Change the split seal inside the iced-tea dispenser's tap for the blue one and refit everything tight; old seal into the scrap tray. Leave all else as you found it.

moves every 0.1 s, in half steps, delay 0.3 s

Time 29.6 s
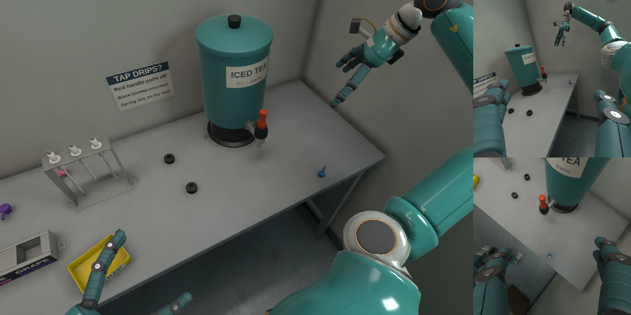C551 R566597387460590519535495593126t500425646i512574647m488574647e630589333 L466613281558506581578524442126t500575645i512426647m488426647e427678204

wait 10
R500494500e500492496 L500494500
R502480498e503474488 L502480498e497476490
R502464498502500502500e506454485 L502464498502500502500e498458484
R502452498e506444487 L502452498e498446484
R502442498e501442492 L500442498e495438489
R502448498e503446494 L500448500e501444490
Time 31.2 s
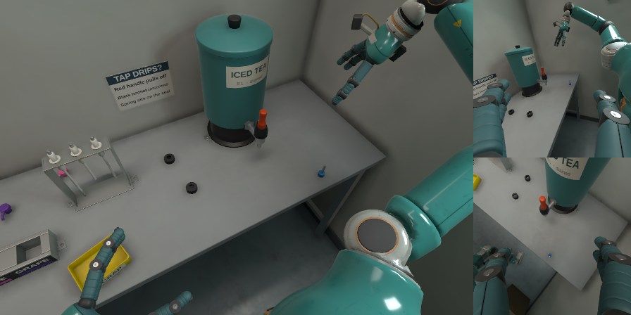C551 R567592387460589520535495593126t500425646i512574647m488574647e631584331 L467609281558506581578525442126t500575645i512426647m488426647e426673203

R502456498e507450495 L500456500e508452487
R500458498502500500500e509450493 L502460498e512454485
R500458500e509450495 L500458498e514454485
R500462502500500500500e508448497 L500462500e516454484
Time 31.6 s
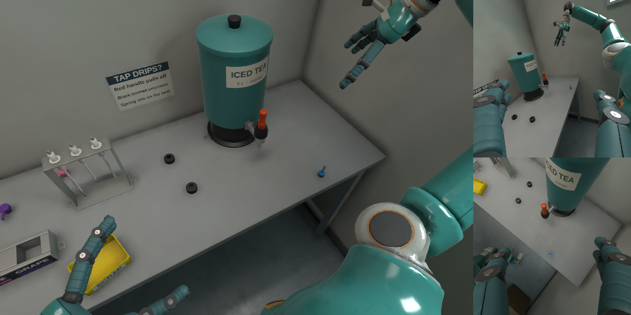C551 R567582386459589520535495593126t500425646i512574647m488574647e631575330 L467598281558506581578525442126t500575645i512426647m488426647e426663201

R498470504e508448497 L498470504e522458480
R494486503498500498500e508454497 L496486504e527470475
R493502505498500498500e502474498 L496502504498500498500e518488482
hold
